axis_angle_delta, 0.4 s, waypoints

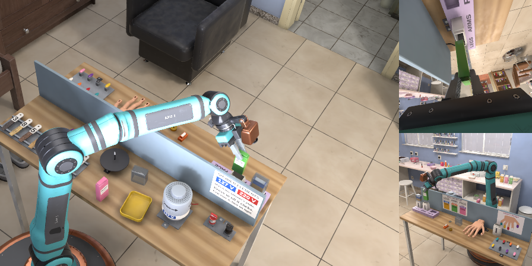R 624 -442 228, 0 -64 -76, 100 1 0, 22. Base. Camera -483 -758 1583, 61 27 -75, 53 -84 13

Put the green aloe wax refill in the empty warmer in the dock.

position: 0.2 -0.6 -1.9; rotation: 0.15 0.01 -0.99 0.6; gripper: 1.7
base: 0.0 0.1 0.0
